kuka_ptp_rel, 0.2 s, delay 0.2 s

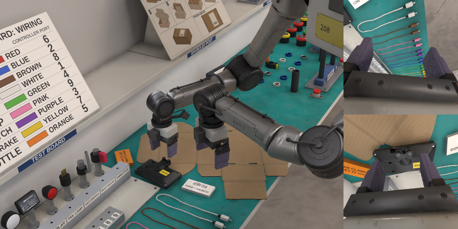R joints 11 22 -7 81 24 -90 -20, 464 -369 889, 0 0 -100, -39 92 0, 66. L joints 50 4 -74 87 49 -97 75, 442 -78 1038, 0 0 -100, 0 100 0, 94. Torso joints 569. Base. Camera 989 878 1816, -35 -79 -51, -90 44 -5

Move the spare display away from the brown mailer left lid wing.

R: PTP_REL {A1 0.35, A2 -0.59, A3 -0.40, A4 -3.34, A5 -0.42, A6 2.84, A7 -0.54}
